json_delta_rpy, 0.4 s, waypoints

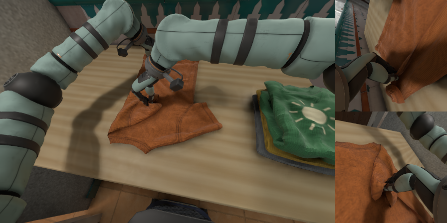R 518 139 817, 1 -5 -100, -17 98 -5, 0, tips 14 32 106, 19 44 106, 3 39 106. L 742 168 817, 37 23 -90, -18 97 18, 0, tips 13 -30 105, 18 -41 105, 3 -39 106. Base. Head 10 33. Camera 290 17 1125, 53 14 -83, 16 -99 -7

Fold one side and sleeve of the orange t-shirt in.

{"right": {"position": {"x": 0.4, "y": 1.1, "z": -2.0}, "rotation": {"roll": -1.2, "pitch": -0.2, "yaw": 0.0}, "thumb": {"thumb_x": 3.5, "thumb_y": 37.0, "thumb_z": -20.0}, "index": {"index_x": -3.6, "index_y": -23.3, "index_z": -12.1}, "middle": {"middle_x": 1.1, "middle_y": -12.4, "middle_z": -7.6}}, "left": {"position": {"x": 0.5, "y": -6.4, "z": -0.1}, "rotation": {"roll": -2.1, "pitch": 1.3, "yaw": -0.4}, "thumb": {"thumb_x": 4.1, "thumb_y": -34.4, "thumb_z": -17.8}, "index": {"index_x": -4.1, "index_y": 22.5, "index_z": -12.9}, "middle": {"middle_x": 2.4, "middle_y": 11.2, "middle_z": -7.0}}, "base": {"forward": 0.0, "left": 0.3, "turn_left": 0.0}}
